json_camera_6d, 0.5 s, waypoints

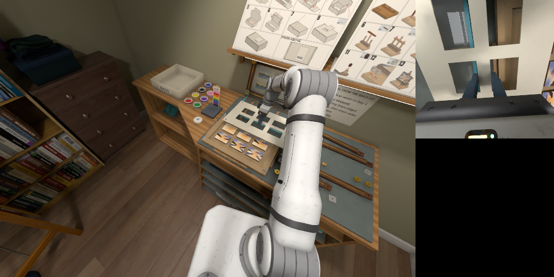R 314 -106 890, -4 67 74, -58 59 -57, 26. Base. Camera 1526, 0 -62 -78
{"arm": {"position": [0.314, -0.106, 0.890], "rotation": [0.817, 0.451, -0.361, -0.576, 0.589, -0.567], "gripper": 0.026}, "base": [0.000, 0.000, 0.000]}

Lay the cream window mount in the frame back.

{"arm": {"position": [0.211, -0.042, 0.829], "rotation": [0.820, 0.447, -0.357, -0.572, 0.638, -0.515], "gripper": 0.021}, "base": [0.000, 0.000, 0.000]}
